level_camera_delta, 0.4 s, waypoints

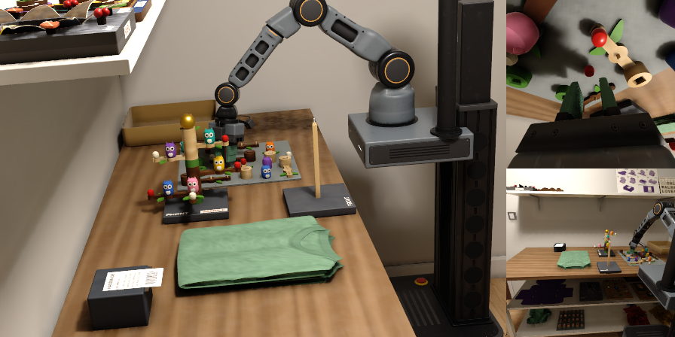R -137 718 2072, -11 98 -18, 85 0 -53, 30. Base. Camera 1594, -3 34 94, 100 8 0

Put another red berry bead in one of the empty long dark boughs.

R500532499500500500479 B500500500
